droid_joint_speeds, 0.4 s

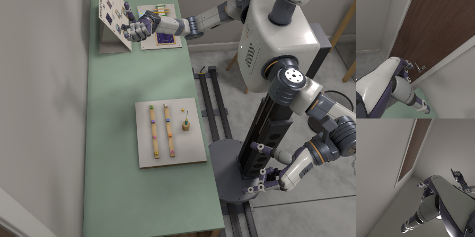R joints 36 25 -26 109 -50 24 -48, 569 -52 673, 34 28 90, 7 94 -33, 72, tips 15 -12 123, 15 105 124, 6 43 74, -10 40 66, -21 39 60. L joints 95 134 -52 122 104 -64 90, 298 535 692, 79 -42 -44, -38 -91 18, 72, tips 15 12 123, 15 -105 124, 6 -44 75, -10 -40 66, -21 -39 60. Torso joints 895. Base. Camera 541 828 1388, -10 -55 -83, -99 14 3

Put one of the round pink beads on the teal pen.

[-0.75, -0.12, 0.31, 0.19, 1.36, -0.90, 0.63, 0.25, 0.000, 0.000, 0.000, 0.000, 0.000, 0.000, 0.000, 0.000, 0.000, 0.000, 0.000, 0.000, 0.000, 0.000, 0.000, 0.00, 0.00, -0.01, 0.00, 0.00, 0.01, 0.00, 0.25, 0.000, 0.000, 0.000, 0.000, 0.000, 0.000, 0.000, 0.000, 0.000, 0.000, 0.000, 0.000, 0.000, 0.000, 0.000, 0.003, 0.000, 0.000, 0.000]
